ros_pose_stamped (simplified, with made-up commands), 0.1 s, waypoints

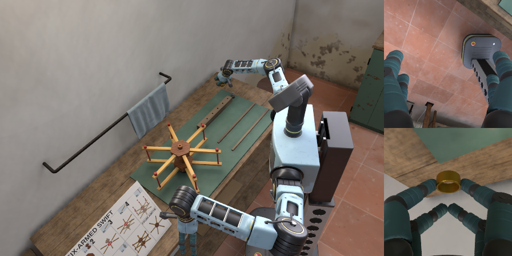R 431 -752 110, 31 -43 -85, 82 57 0, 26, tips 19 -20 131, 19 22 131, -19 7 127, -19 -8 127. L 390 417 397, 0 0 -100, 0 -100 0, 112, tips 19 66 131, 19 -66 131, -19 -66 131, -19 66 131. Base. Camera 199 839 1404, 20 -65 -73, -98 -17 -11
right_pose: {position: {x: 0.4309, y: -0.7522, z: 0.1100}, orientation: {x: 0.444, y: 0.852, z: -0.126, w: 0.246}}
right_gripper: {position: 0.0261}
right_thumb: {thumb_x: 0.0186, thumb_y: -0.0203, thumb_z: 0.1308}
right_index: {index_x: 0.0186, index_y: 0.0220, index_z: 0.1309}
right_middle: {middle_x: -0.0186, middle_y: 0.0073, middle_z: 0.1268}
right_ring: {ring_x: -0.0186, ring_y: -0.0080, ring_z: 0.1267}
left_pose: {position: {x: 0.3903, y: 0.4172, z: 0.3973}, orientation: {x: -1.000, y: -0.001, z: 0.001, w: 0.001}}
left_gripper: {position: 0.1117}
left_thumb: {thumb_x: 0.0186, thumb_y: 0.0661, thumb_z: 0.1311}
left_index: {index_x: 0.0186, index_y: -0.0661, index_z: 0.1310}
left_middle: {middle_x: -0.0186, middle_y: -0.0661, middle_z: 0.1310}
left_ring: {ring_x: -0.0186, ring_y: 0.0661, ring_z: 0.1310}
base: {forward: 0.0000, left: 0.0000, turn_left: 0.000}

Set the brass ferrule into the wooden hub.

right_pose: {position: {x: 0.4445, y: -0.6944, z: 0.1348}, orientation: {x: 0.444, y: 0.852, z: -0.125, w: 0.247}}
right_gripper: {position: 0.0113}
right_thumb: {thumb_x: 0.0192, thumb_y: -0.0100, thumb_z: 0.1274}
right_index: {index_x: 0.0176, index_y: 0.0047, index_z: 0.1251}
right_middle: {middle_x: -0.0186, middle_y: 0.0062, middle_z: 0.1260}
right_ring: {ring_x: -0.0186, ring_y: -0.0058, ring_z: 0.1258}
left_pose: {position: {x: 0.3902, y: 0.4179, z: 0.3971}, orientation: {x: -1.000, y: -0.001, z: 0.000, w: 0.000}}
base: {forward: -0.0001, left: 0.0002, turn_left: 0.000}
